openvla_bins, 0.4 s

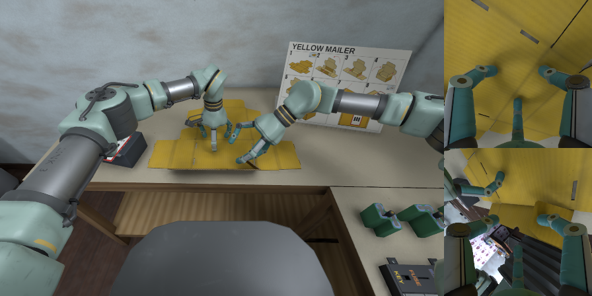R 57 13 563, -68 60 41, 55 80 -24, 73, tips 0 -44 146, 39 22 145, -39 23 145. L -26 -34 701, 1 67 74, -86 -37 35, 79, tips 0 47 146, 41 -24 146, -41 -24 146. Base. Head 0 48. Camera 516, 0 -67 -74

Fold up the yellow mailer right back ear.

177 95 134 92 226 168 79 128 138 123 120 123 125 136 123 124 128 128 128 128 128 128 147 128 127 128 128 128 128 129 128 128 128 128 128 128 128
